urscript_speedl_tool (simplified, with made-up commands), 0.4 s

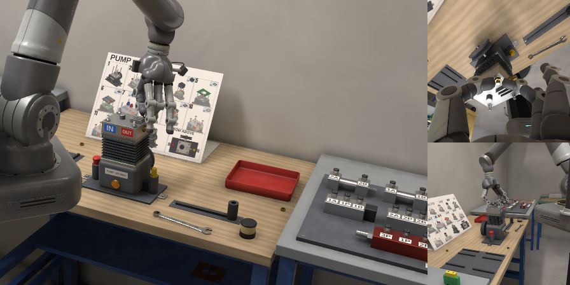R -135 597 1564, -12 98 -13, 50 -5 -86, 12, tips 0 -19 158, 30 94 177, 0 17 161, -30 95 176. Base. Camera 1596, 4 39 92, 100 -9 0

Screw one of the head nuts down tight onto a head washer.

speedl(in_tool([0.003, -0.001, 0.001, -0.01, 0.02, -1.95]), a=5)
rq_move(234)
set_thumb([0.000, 0.000, 0.000])
set_index([0.000, 0.064, -0.038])
set_middle([0.000, 0.001, -0.003])
set_ring([0.000, 0.055, -0.033])
set_base([0.000, 0.000, 0.000])
